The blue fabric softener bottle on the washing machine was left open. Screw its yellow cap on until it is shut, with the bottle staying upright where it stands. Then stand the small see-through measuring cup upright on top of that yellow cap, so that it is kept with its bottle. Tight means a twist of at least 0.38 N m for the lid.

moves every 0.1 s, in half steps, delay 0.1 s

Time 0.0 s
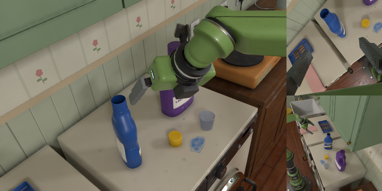C538 R497591362459579545589525538104

hold
R496498513504500501500
R487494534510498503500
R479494562519496503500
R474496585527494502500
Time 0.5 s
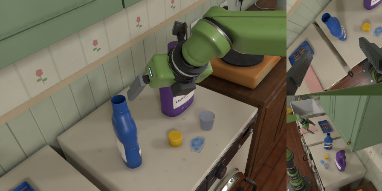C538 R495590367457576549588524540104

R474506601531492502500
R478516610532490499500
R484528611532488497500
R489542607529486494500
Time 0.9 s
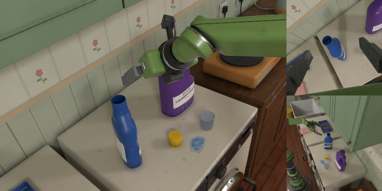C538 R490592387454565561585515550104

R498560597525486492500
R507572586521484491500
R515582573515484492500
R519592562511484490500
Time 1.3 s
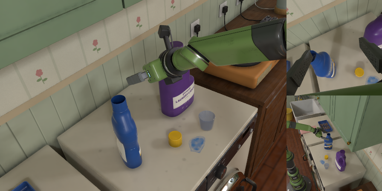C538 R490605407450557565580501560104

R525600545507484491500
R529604534503482493500
R533604519499484496500
R535610507497484496500
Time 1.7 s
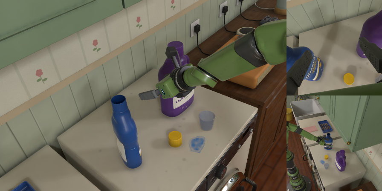C538 R494623415446557562573494568104

R536608495496486499500
R536608485494486499500
R535602477492488501500
R532594473492490503500
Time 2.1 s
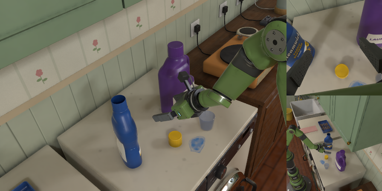C538 R502648414440560553564496577104

R525576478494494503500
R516558486496496501500
R509536491
R503516495
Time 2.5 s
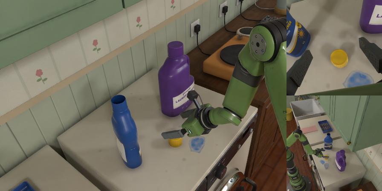C538 R507663410437561548560500580104

hold
hold
R497522505500500500468
R491546507
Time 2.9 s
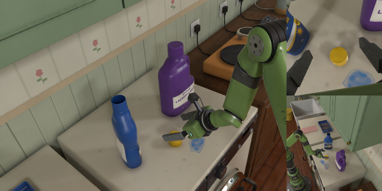C538 R507664410437561548560500580104

R489562510
R487564510
R491554509
R493540507
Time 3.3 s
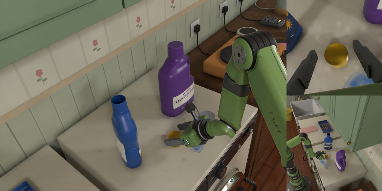C538 R505677412437561548560500580072

R496522503
hold
hold
R500500500500500500462
hold
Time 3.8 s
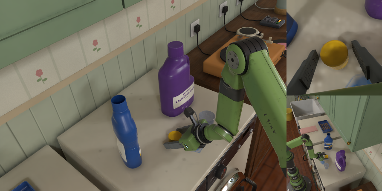C538 R504681412437561548560500580072

R500500500
hold
hold
hold
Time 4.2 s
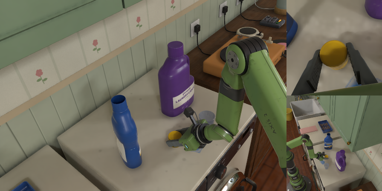C538 R504681412437561548560500580049

hold
hold
R500478500
R498456498
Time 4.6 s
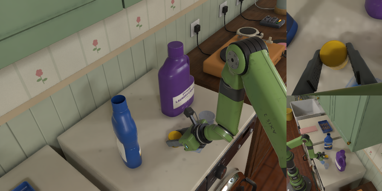C538 R504680412437561548560500580049

R493432495498496500500
R487418492498488500500
R480404489500480500500
R476398485500476500500
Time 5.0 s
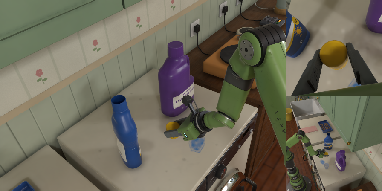C538 R502666411434561544556500583049

R471396482500474500500
R469400478500474500500
R462400477500472500500
R458402476500472500500
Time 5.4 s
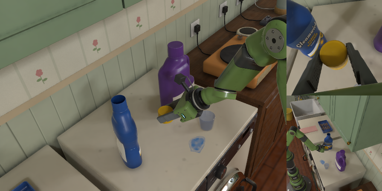C538 R496644407428561532540500592049

R454404472500470500500
R451408471498470500500
R447410467498468500500
R443416468498466502500
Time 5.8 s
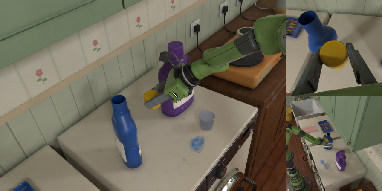C538 R488626403423561518523500597049

R439424469500464502500
R437436471500462500500
R440452474500462500500
R443466480498464502500
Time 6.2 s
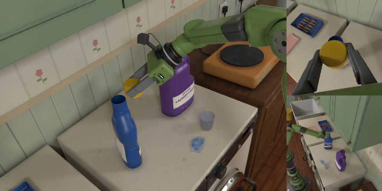C538 R474609395421562495494500600049

R450478487498466502500
R457488494500470502500
R466496503500478502500
R473502508500486500500
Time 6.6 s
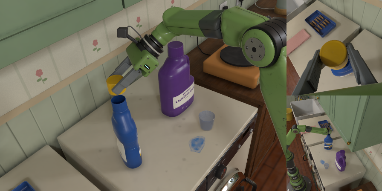C538 R465605393424561479473500596049

R485502508
hold
R500500500500500502500
R500500500
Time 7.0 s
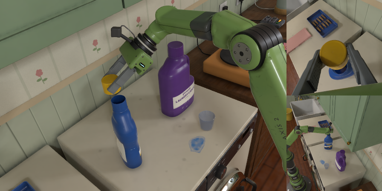C538 R461605394425561474467500594049

hold
R504508501
R512524502
R514534502
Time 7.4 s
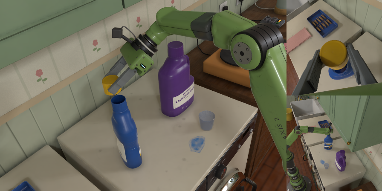C538 R462607394425561474467500594049

R510538501
R504534501
R502526502
R502520500500498498500
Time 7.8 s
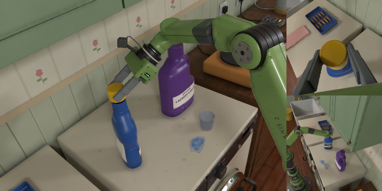C538 R463614395425561474467500594049

R502522498500496498500
R500524498500488500500
R499526496500478500500
R502528498500470500500
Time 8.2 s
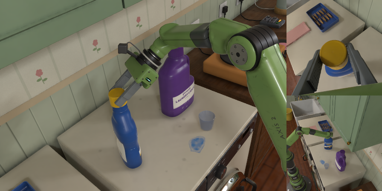C538 R463618394427561469461500592049

R504528497498470500500
R504522497498478500500
hold
R500508498500498500500
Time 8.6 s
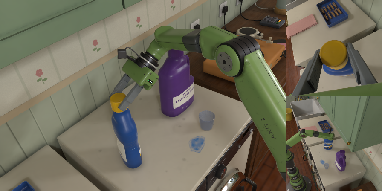C538 R464622394434561456445500584049

hold
R500508500
R500508500500502498500
R498512500500514498500
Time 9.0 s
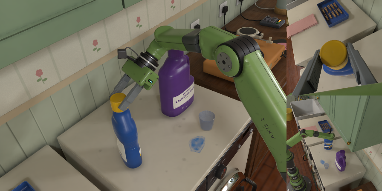C538 R464622394434561456445500583049

R496516503502528498500
R497518505501536496500
R499518504499538496500
R499518506499540496500
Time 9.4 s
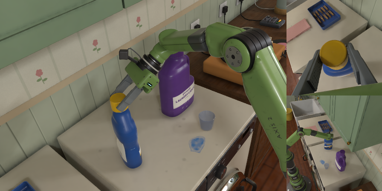C538 R464622394428561467459500591049

R499518506499540496500
R499518504499540496500
R499518504499542496500
R501518506499542496500
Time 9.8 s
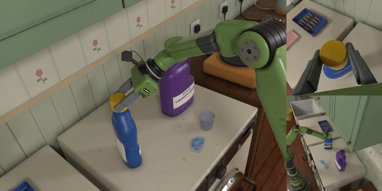C538 R463622396421561491489500599049

R501518506499540496500
R501518504499540496500
R501518504499542496500
R503518506499542496500
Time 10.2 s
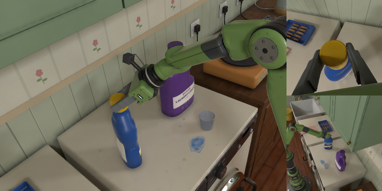C538 R463622397422561514518500598049

R503518506497540496500
R503518504497540496500
R503518504497540496500
R505518503497542496500
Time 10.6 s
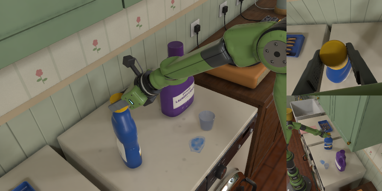C538 R464622398429561535544500590049

R505518503498542498500
R505518503498540498500
R507518503498540498500
R505518503498540498500
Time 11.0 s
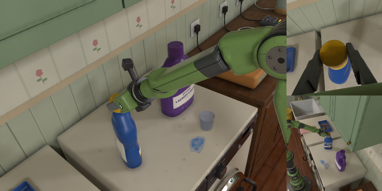C538 R464623399442561554568500573049

R505518503497542496500
R505518503496540499500
R507518503498540498500
R507518503498538498500
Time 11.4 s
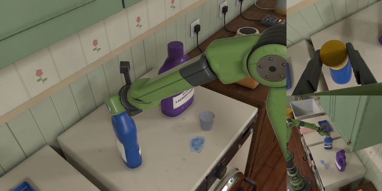C538 R465623400459561568586500552049

R507516503498536498500
R504510501498522500500
R502506500500510500514
R500504500
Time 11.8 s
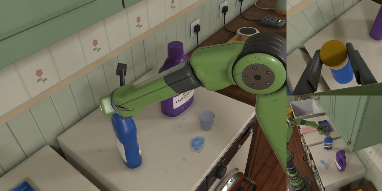C538 R466623400473561575594500534049

hold
hold
R502500500498498500500
R500498500500484500500
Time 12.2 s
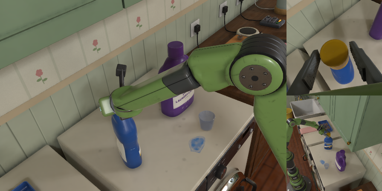C538 R466623400474561575594500533063

R498498498500472500500
R496498499500464500500
R495498497500462500500
R495498497500462500500
